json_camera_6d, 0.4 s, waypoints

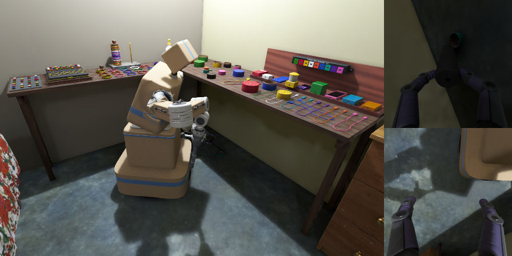R 8 154 1129, -17 85 49, 9 -49 87, 126, tips 0 -74 146, 0 74 147. L 186 118 1883, 70 49 52, -68 68 28, 42, tips 0 30 146, 0 -29 146. Base. Camera 1142, 3 -87 -49
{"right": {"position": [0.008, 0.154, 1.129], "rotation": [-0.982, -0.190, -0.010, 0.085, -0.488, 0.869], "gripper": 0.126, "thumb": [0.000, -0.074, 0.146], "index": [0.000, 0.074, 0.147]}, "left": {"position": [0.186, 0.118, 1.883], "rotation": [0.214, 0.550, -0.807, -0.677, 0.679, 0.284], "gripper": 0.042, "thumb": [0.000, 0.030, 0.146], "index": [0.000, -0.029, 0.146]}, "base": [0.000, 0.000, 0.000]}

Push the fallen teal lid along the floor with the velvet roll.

{"right": {"position": [0.008, 0.154, 1.129], "rotation": [-0.982, -0.190, -0.010, 0.085, -0.487, 0.869], "gripper": 0.126, "thumb": [0.000, -0.074, 0.146], "index": [0.000, 0.074, 0.147]}, "left": {"position": [0.187, 0.103, 1.878], "rotation": [0.244, 0.556, -0.794, -0.793, 0.586, 0.166], "gripper": 0.028, "thumb": [0.000, 0.010, 0.140], "index": [0.000, 0.002, 0.134]}, "base": [0.000, 0.000, 0.000]}
